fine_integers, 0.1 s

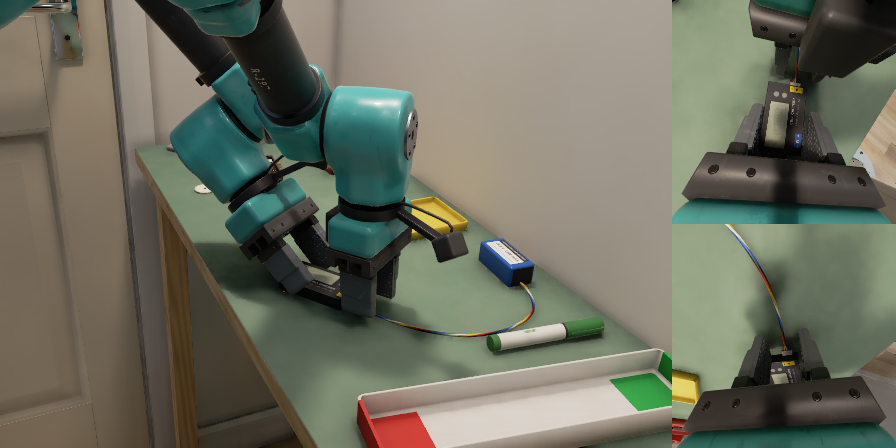R 716 -44 27, 2 -3 -100, -89 -46 -1, 36. L 688 35 25, 34 -66 -67, -89 -46 0, 49. Camera 317 -595 457, 48 75 -45, 85 -52 4
71610,-4369,2725,26693,-16297,529,3600,68796,3531,2492,21715,-13188,9642,4922

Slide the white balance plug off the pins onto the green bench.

71516,-4167,2224,26692,-16300,528,3000,68810,3526,2488,21715,-13194,9635,3944
